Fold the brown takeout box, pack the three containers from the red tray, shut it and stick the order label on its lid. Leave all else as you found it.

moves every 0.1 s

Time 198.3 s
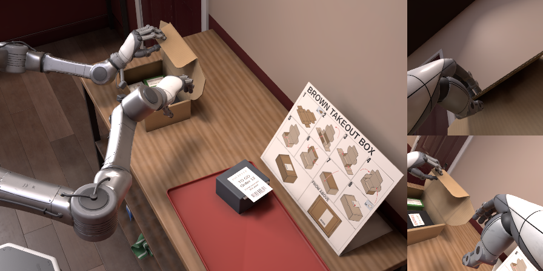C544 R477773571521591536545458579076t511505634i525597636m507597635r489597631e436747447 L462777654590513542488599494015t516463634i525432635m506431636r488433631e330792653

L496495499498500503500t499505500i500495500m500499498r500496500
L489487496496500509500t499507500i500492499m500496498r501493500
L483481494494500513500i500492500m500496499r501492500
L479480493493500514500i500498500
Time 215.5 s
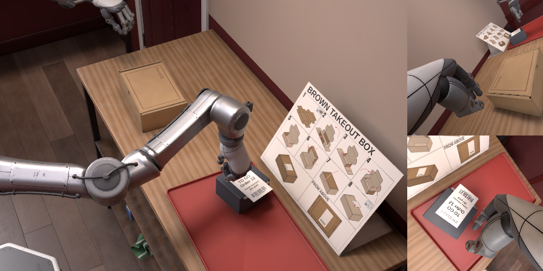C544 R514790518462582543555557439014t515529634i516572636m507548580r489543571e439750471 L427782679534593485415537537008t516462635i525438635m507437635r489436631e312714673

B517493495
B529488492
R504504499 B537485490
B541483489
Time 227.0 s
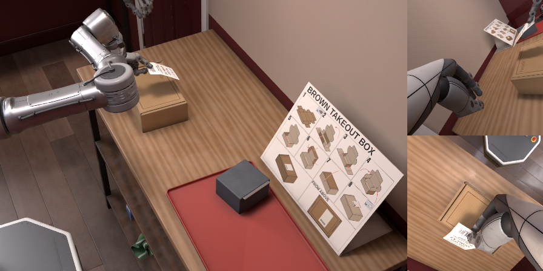C544 R452781623582547533457588482000t517543633i518555634m507549568r489547560e441726530 L441782707534593483417538541008t516462635i525438635m507437635r489437631e326714706

Rt499515495i502489496 B498515500
Rt499515494
Rt499514494i502488495
Rt499515494i502487495
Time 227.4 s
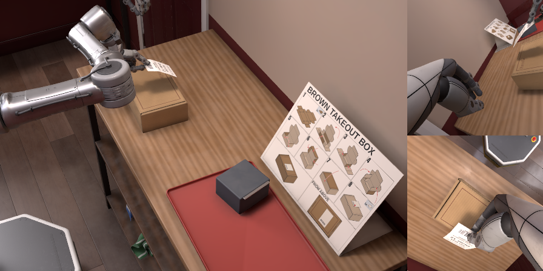C544 R450781625582547533457588482000t517544633i518555635m507549568r489547560e440726533 L439782709534593484417537541008t516462635i525438635m507437635r489437631e324713709

Rt499515494
Rt499515494
Rt499516494
Rt499516494
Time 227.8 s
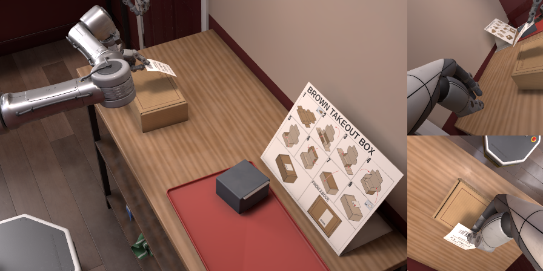C544 R450781626582547533457588482000t517543633i518555635m507549568r489547560e439726534 L439782710534593484417538541008t516462635i525438635m507437635r489437631e324714709

Rt499516494
Rt499516494
Rt499516494
R499503499t499516494
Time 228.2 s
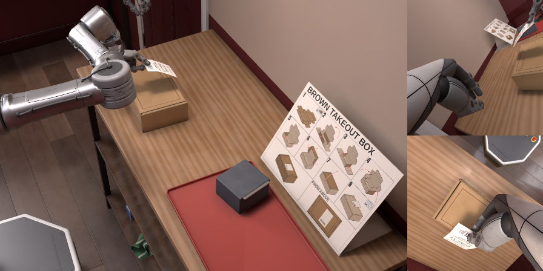C544 R450781626582547533457588482000t517543633i518555635m507549568r489547560e439726534 L439782710534593484417537541008t516462635i525438635m507437635r489437631e324714709

R501514499t499516494
R502524498t499515494
R500528497500500501500t499515494
R496527496500500502500t499515494 L502499491500502500500
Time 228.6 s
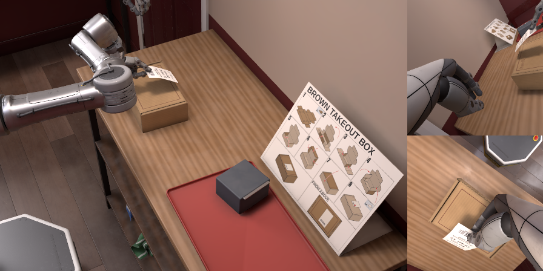C544 R451789626582547533456588482000t517543633i518555635m507549568r489547560e440731534 L439782710534593484417537541008t516462635i525438635m507437635r489437631e324714709

R490525494499500504500t499516494 L506500471500509499500
R487522494498500506500t499516494 L511500452499515499500
R489518494498500506500t499516494 L514501443499518499500
R493514496498500505500t499515494 L515501441499519500500
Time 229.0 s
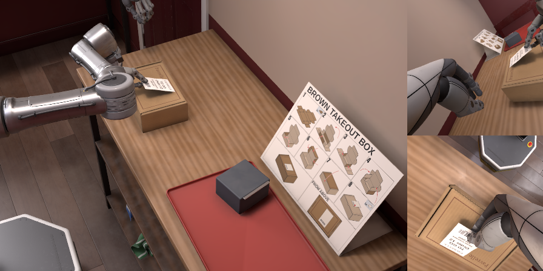C544 R446799624578554532450584480000t517544633i518555635m507549568r489547560e440737534 L443783694531592477426539555008t516462635i525438635m507437635r489437631e331715707

Rt499515494 L514502441499519499500
Rt499515494 L514501441499519499500e537504486
Rt499515494 L513502442498519499500e539506484
R499499498t499516494 L514501442498518499500e541505481
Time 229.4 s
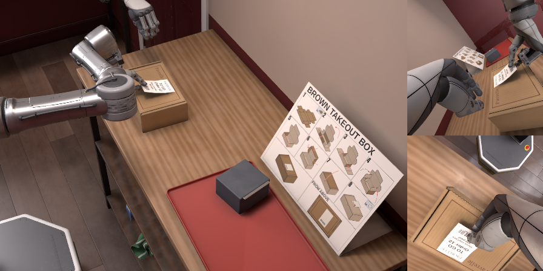C544 R446801624577556531448583479000t517544633i518555635m507549568r489547560e440738534 L448784673526592469441540570008t516462635i525438635m507437635r489437631e344716702

Rt499516494 L515502442499518499500e542509479
Rt498516494 L515502442499517499500
Rt498515494 L516505443499514500500
Rt498515493 L517510444499510500500
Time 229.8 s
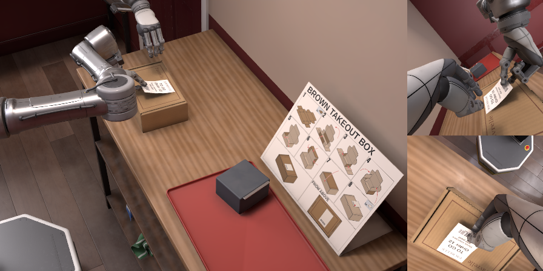C544 R446801624577556531448583479000t517544633i518555635m507549568r489547560e440738534 L455786646517591462462542583008t516462635i525438635m507437635r489437631e359719694

Rt498515493 L518514445
Rt498516494 L517515452
Rt498516494 L510509472
Rt498516494
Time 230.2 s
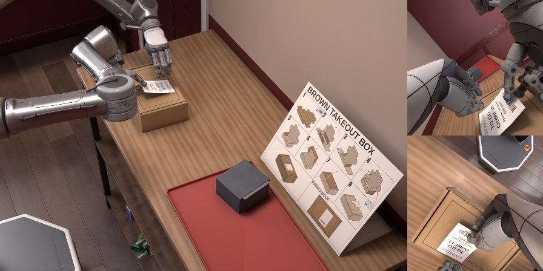C544 R446801623577556531448583479000t517543633i518555635m507549568r489547560e440738534 L461791628515591461466542584008t516462635i525438635m507437635r489437631e370724686

Rt498516494 L499499500
Rt498516494
Rt498516494
Rt498516493 L499499499
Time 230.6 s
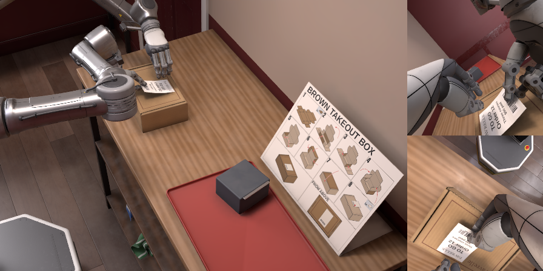C544 R446801624577556531448583479000t517543633i518555635m507549568r489547560e440738534 L461791628516591461466542584008t516462635i525438635m507437635r489437631e369724686

R500500499t498516493
R499500500t498516493
Rt498516494
Rt498516494
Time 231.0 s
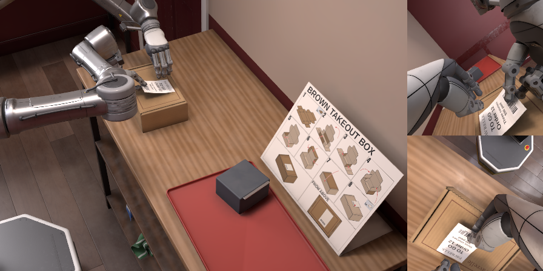C544 R446801624577556531448583479000t517543633i518555635m507549568r489547560e440738534 L461791628516591461466542584008t516462635i525438635m507437635r489437631e369724687

Rt498516494
Rt498516493
Rt498516493 L499511499
Rt498516493 L500528499e508520495
Rt498516494 L500535499e509524494
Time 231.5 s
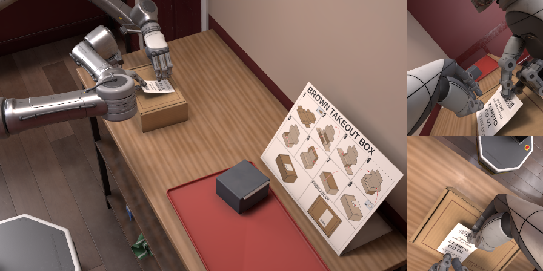C544 R446801624577556531448583479000t517543633i518555635m507549568r489547560e440738534 L461797628516591461466542584008t516462635i525438635m507437635r489437631e370727686

Rt498516494 L501528499
Rt498516494 L499517498
Rt498516493
Rt498516493
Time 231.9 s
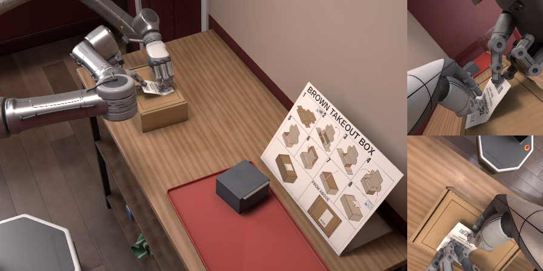C544 R446801624577556531448583479000t517543633i518555635m507549568r489547560e440738534 L462804628516590460466543584006t517460634i525438635m507437635r489437631e372732685

Rt498516493
R500499499t498516494
Rt498516494 L499503498t499503500
Rt497516494 L499505498
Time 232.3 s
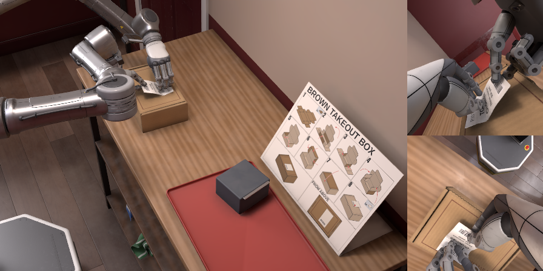C544 R446801624577556531448583479000t517543633i518555635m507549568r489547560e440738534 L462804628516591461466542584005t517459634i525438635m507437635r489437631e372732685

Rt497516493 L502506499t499505501
Rt497516493 L506505501
Rt497516493 L509505502t499507502
Rt497516494 L511506504t498509502
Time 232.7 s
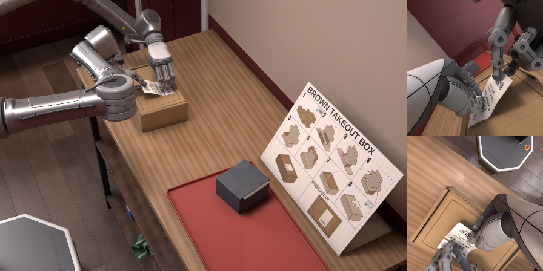C544 R446801624577556531448583479000t517543633i518555635m507549568r489547560e440738534 L464806629516590460466543584002t518456632i525438635m507437635r489437631e373734684

Rt497516494 L508506503t498511503
Rt497516494 L504506501t497514504
Rt497516493 Lt497516505
Rt497516493 Lt497518505
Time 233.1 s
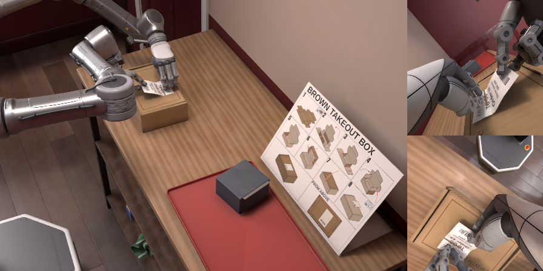C544 R446801624577556531448583479000t517543633i518555635m507549568r489547560e440738534 L466806630516590460466543584000t518453632i525438635m507437635r489437631e375736682

Rt497516493 Lt496520505
Rt497516494 Lt496522505
Rt497514494i502488495 Lt496524505
Rt499507498i501495498 L500507499t495525505
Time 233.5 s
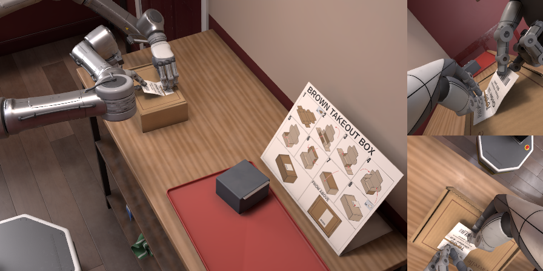C544 R446801624577556531448583479000t517543633i518555635m507549568r489547560e440738534 L466806630516590460466543584000t518454632i525438635m507437635r489437631e375736682

Rt500500499i500501500 L500508499t495526505
Rt500499500 L500509500t495528505
Ri500501500 Lt495529505
Rt500499500 Lt495530504
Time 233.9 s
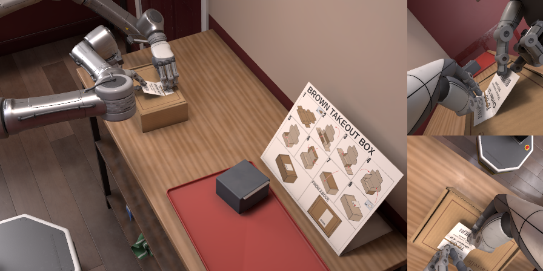C544 R446801624577556531448583479000t517542633i518557635m507549568r489547560e440738534 L466806629516590460466543584001t518455632i525438635m507437635r489437631e375736682

Rt500498500i500501500 Lt494532504
Rt499495500i499506499m500500502r500499502 Lt494533504
Rt499495501i499509500m500501504r500498505 Lt494534504
Ri498509499m500499507r500499506 Lt494535504
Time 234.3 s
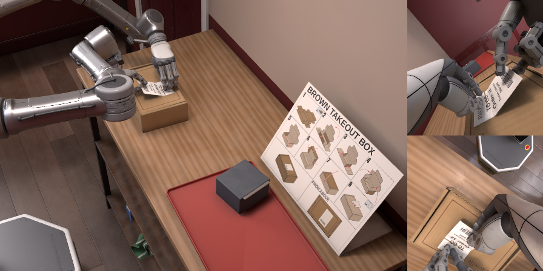C544 R446801624577556531448583479000t517539633i517561635m507549569r489546561e440738534 L466805629516590460466543584002t518456632i525438635m507437635r489437631e375736682

Ri499507500m500499504r500499506 L500509501
R497499499t500498500i499505499m500497505r500499505 Lt494535504
R495499498m500499504r500498504 Lt494535504
R493499498t500499500i500501500m500499504r500499503
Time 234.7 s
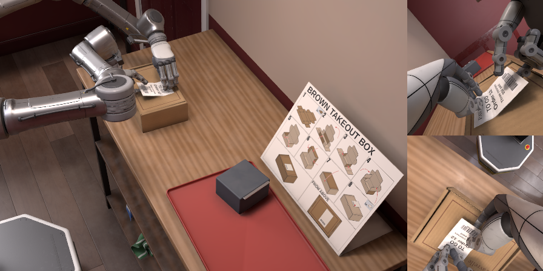C544 R446801623577555531449583479007t516535634i516570635m507546577r489544569e440738534 L466805629515590460466543584003t517457632i525438635m507437635r489437631e375735682

R492499497i500499500 L500509502
R491498497i500498500m500500502r500500501
R490498496i500497499 L500508502
R481500493i500497499
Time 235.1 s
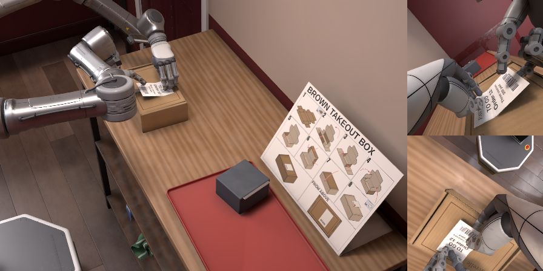C544 R444801623577555531449583479007t516535634i516570636m507546579r489544571e440738534 L466805629515590460466543584004t517457632i525438635m507437635r489437631e375735682

R469504487i500496499
R465509485i500498500
R470516486 L498509501
R479525492
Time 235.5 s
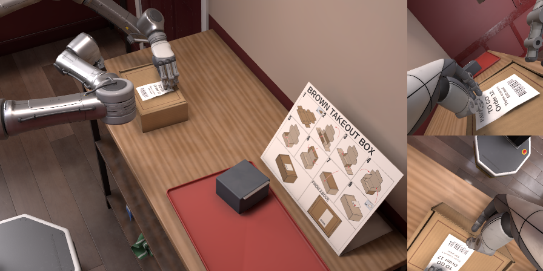C544 R431805617577555531449583479005t516535634i517566635m507547580r489544571e440741534 L466805629516590460466543584006t517460633i525438635m507437635r489437631e375735682

R491533497
R501532501
R506524502 Lt495531503
R505513502
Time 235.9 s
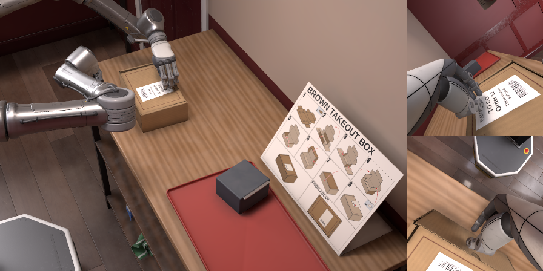C544 R430816617577556531449583479005t516535634i517566635m507547580r489544571e439749535 L466805629516590460466543584006t517460633i525438635m507437635r489437631e375735682

L499509501
hold
Lt495530503
R501500500
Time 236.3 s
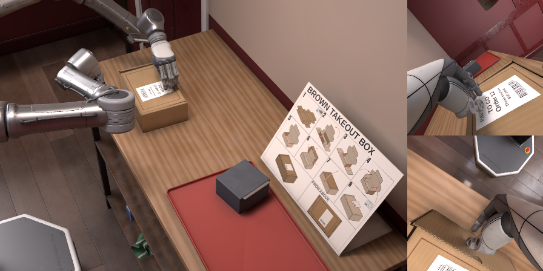C544 R430818617577556531448583479005t516535634i517566635m507547580r489544571e439750534 L466805629516590460466543584007t517460633i525438635m507437635r489437631e375735682

hold
hold
R501501502 Lt495529503
hold
R501500501t500499501
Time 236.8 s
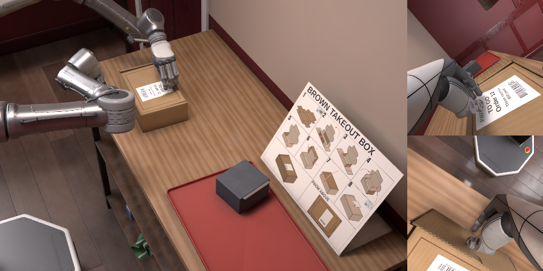C544 R431818618577556531448583479004t516536634i517566635m507547580r489544571e439750535 L466805629516590460466543584007t517461633i525438635m507437635r489437631e375735682

Rt500498501 Lt495528503
hold
Rt499497501 L497509500t495528504
Rt499496501 L491508498t495527504
L485508496
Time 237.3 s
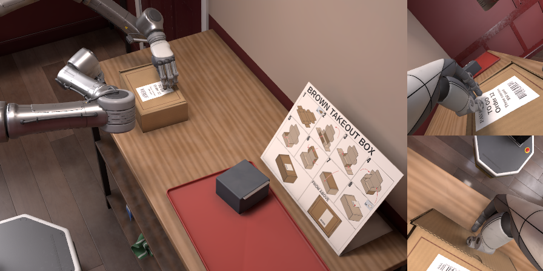C544 R431818618577556531448583479003t516537634i517566635m507547580r489544571e439750535 L465804629516590461466543584008t516462635i525438635m507437635r489437631e374734683

Rt499495501 L481509494
L481509493
Rt499494501 L482509492
L482509492t496524501
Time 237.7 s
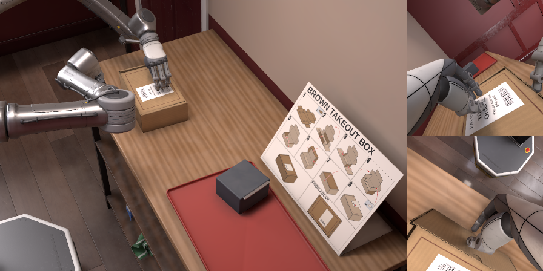C544 R431818618577556531448583479003t516537634i517566635m507547580r489544571e439750535 L459804627517591461466542584011t516465636i525438635m507437635r489437631e370732687

Rt499493501 L481508492
L481508492t497521500
Rt499493501 L481508492t497517500
Rt499493501 L482507492t498514501
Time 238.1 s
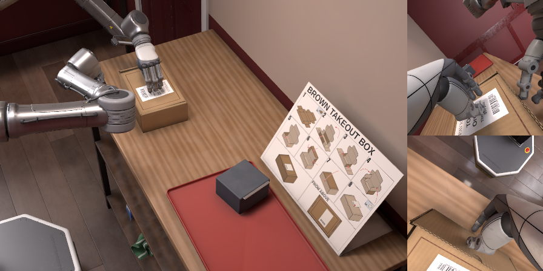C544 R431818618577556531448583479004t516536634i517566635m507547580r489544571e439750535 L452804624516591461466542584015t515469635i525438635m507437635r489437631e366731691

L482507492t498512501
Rt499492502 L482506491t498510502
L482506491t498508502
L484506493t499507502
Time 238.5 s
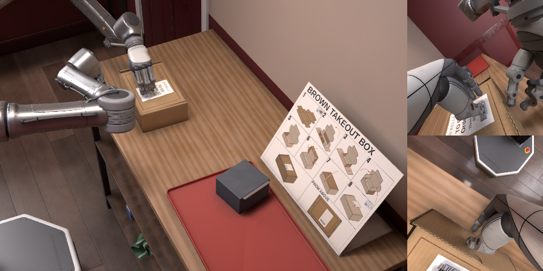C544 R431818618577556531448583479004t516536634i517566635m507547580r489544571e439750535 L446804622516591461466542584014t515468635i525438635m507437635r489437631e362730694

L490507495t499505501
Rt499491502 L495506497t499505501
Lt499504501
Lt499504501
Rt498490501 Lt499503501
Lt499503501
R499495496500502502500t498487501i500503500 L498498498500499500500t499506501i500496500m500497500r500497500
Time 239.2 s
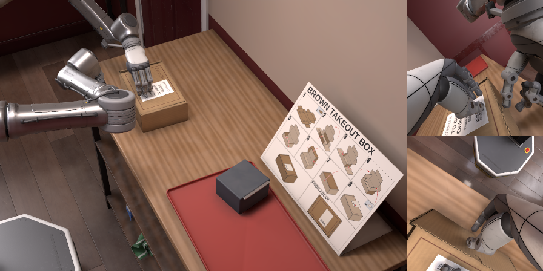C544 R431818618577556531448583479005t516536634i517566635m507547580r489544571e439750535 L445805622516591461466542584011t516464635i525438635m507437635r489437631e361730695

R491483483499509508500t497482501i499507500 L497478501501494501500t498510500i500493500m500493500r500493500
R488470468498516514500t497480500i500510500 L494460509501490501500t498514500i500490500m500490500r500490500
R495461457498518516500t498487499i500511500 L488457524501488501500t499508499i500489500m500489500r500489500
R506458453498518516500t500496499i500511500 L482468538502487501500t499506499i500489500m500489500r500489500
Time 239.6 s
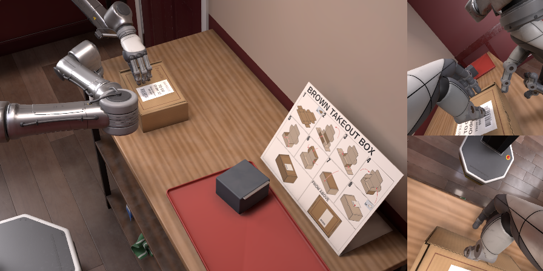C544 R428809607571568517433573488030t513515634i517576635m507547580r489544571e441744526 L443793626519591464456540580033t514477635i525427635m507427635r489426631e353721699

R513458452498518516500t500502500 L480477547502488501500t499505499i500489500m500489500r500490500
R515459452497519516500 L481481550501488501500m500493500r500493500
R515460451497519516500 L481482550501488501500
R513464456497516515500t500501500 L480482550502488502500
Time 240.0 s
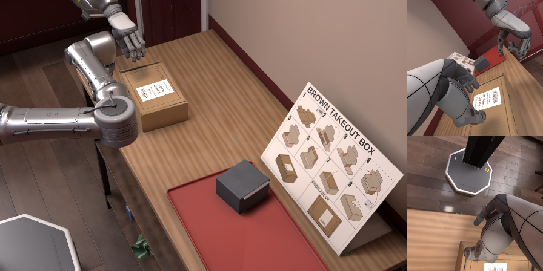C544 R433793587557582499418557506032t513517634i516583635m507547580r489544571e443733505 L435785647524592470441538571048t513481634i525417635m507417635r488416632e335713706

R507478473498510509500t500501500 L480481549502489502500
L481481549502489502500
L481482550502488502500
L483484545502490501500e473485500
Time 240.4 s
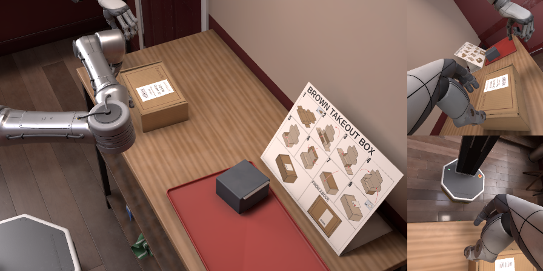C544 R434788580550587493414550512031t513518634i516583635m507547580r489544571e442730498 L429778665526593476431536563049t513482634i525416635m507417635r488416631e319706708

R499499499 L489490526501494501500
L496495507
hold
hold
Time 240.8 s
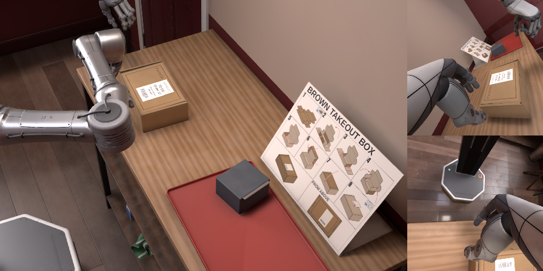C544 R434787580550587493414550512031t513518634i516583635m507547580r489544571e442730498 L425774675527594479426534558049t513482634i525416635m507417635r488416631e314703708

hold
hold
R498499498
R498498497
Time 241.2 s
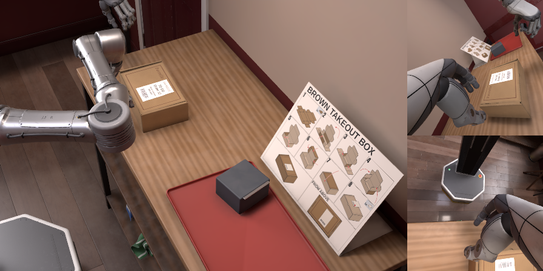C544 R434787580550587493414550512031t513518634i516583635m507547580r489544571e442730498 L425775675527594479426534558049t513482634i525416635m507417635r488416631e314703708

R498499498
hold
hold
hold
L515505481499505499500
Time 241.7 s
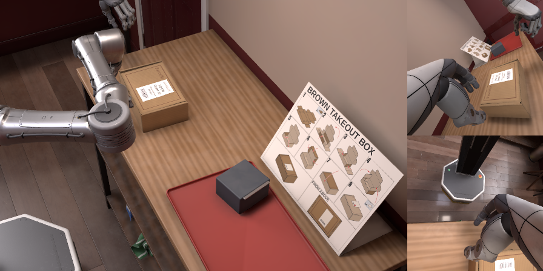C544 R434787580550587493414550512031t513518634i516583635m507547580r489544571e442730498 L425775675527594479426534558049t513482634i525416635m507417635r488416631e314703708

L530510464499510498500
L540514454499513499500
R501500498 L540513454498513499500
L538512454498513498500
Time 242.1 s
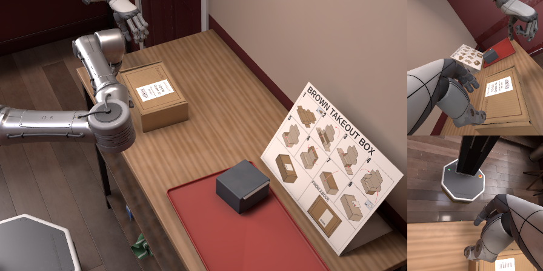C544 R434787580550587493414550512031t513518634i516583635m507547580r489544571e442730498 L439780659524593473437536569049t513482634i525416635m507417635r488416631e334709705

L536512455498513497500
L537512454498513498500
L538513454498513498500e558521470
L539513455499513498500e557522465
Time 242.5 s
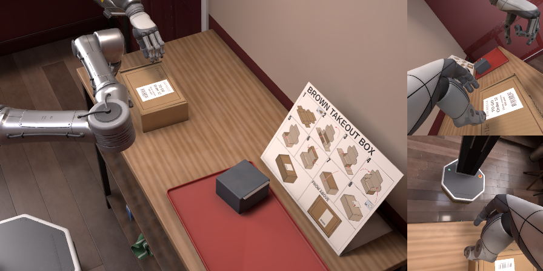C544 R434787580550586493414550512031t513518634i516583635m507547580r489544571e442730498 L453785643520592466450539577049t513482634i525416635m507417635r488416631e357716695

L537515456499512498500e554525462
L532523459499510498500e547532463
L524532464499507498500e538536467
L514534475
